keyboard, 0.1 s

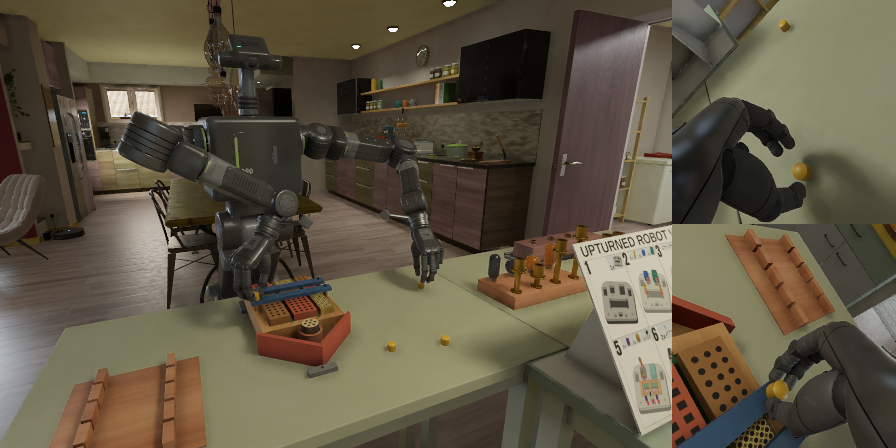R -192 371 764, -3 100 -1, -59 -2 -81, 12, tips 15 32 124, 24 59 125, 7 58 125, -10 43 56, -22 42 51. L 247 422 984, 0 100 -1, -23 1 97, 35, tips 15 -22 124, 24 -72 125, 6 -72 125, -10 -40 66, -21 -39 60. Base. Camera 462, 0 26 97, 100 1 0

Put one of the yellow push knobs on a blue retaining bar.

R> r2 z3 thumb 0 -2 0 middle 0 2 0
